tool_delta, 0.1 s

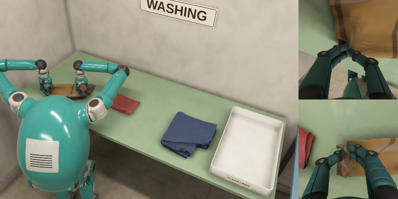R -435 1238 1473, 0 100 0, -100 0 -2, 0, tips 0 -11 145, 12 5 146, -12 8 146. L -682 1237 1469, 1 100 0, 100 -1 0, 0, tips 0 7 146, 12 -8 147, -12 -8 146. Base. Camera 1297, 2 66 75, 100 -3 0

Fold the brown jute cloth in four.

R489500472501498499500t500517491i500486493m500486494 L510500473500502498500t500480489i500515493m500514494 B500500500
